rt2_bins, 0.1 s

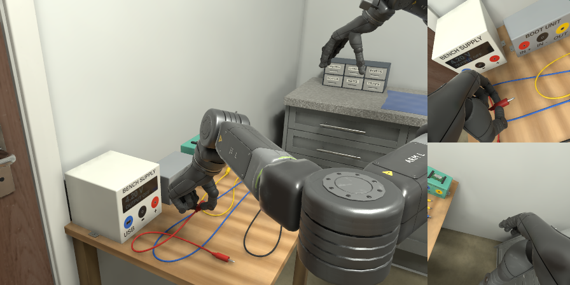R 433 -56 304, 0 0 -100, 100 0 0, 96, tips 15 -12 123, 21 106 124, 4 106 125, -13 107 122, -28 104 102. L 420 453 63, -10 -22 -97, -85 -48 20, 0, tips 18 -36 106, 19 -55 108, 6 -45 62, -10 -43 56, -22 -42 51. Base. Camera -91 867 501, 69 -61 -39, -66 -75 1

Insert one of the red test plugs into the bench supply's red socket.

0 128 128 128 128 128 128 0 128 128 128 128 128 128 128 128 128 128 128 128 128 128 128 130 127 128 126 129 154 255 128 128 128 128 128 128 128 128 128 128 128 128 128 128 128 128 128 128
